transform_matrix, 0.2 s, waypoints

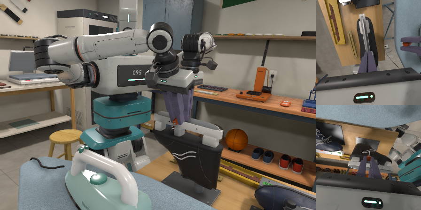R 513 -113 309, -9 42 -90, -98 -21 -1, 14. L 458 -4 280, 1 0 -100, 20 -98 1, 2. Base. Camera 930 -586 517, -71 66 -26, 67 74 5
right matrix: 0.195 -0.977 -0.085 0.513 -0.881 -0.213 0.423 -0.113 -0.431 -0.007 -0.902 0.309; gripper: 0.014
left matrix: 0.979 0.201 0.014 0.458 0.201 -0.980 -0.002 -0.004 0.013 0.005 -1.000 0.280; gripper: 0.002
base: 0.000 0.000 0.000

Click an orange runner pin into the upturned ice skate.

right matrix: 0.195 -0.977 -0.086 0.513 -0.881 -0.213 0.423 -0.113 -0.431 -0.006 -0.902 0.309; gripper: 0.000
left matrix: 0.980 0.201 0.012 0.458 0.201 -0.980 -0.002 -0.003 0.011 0.004 -1.000 0.268; gripper: 0.000
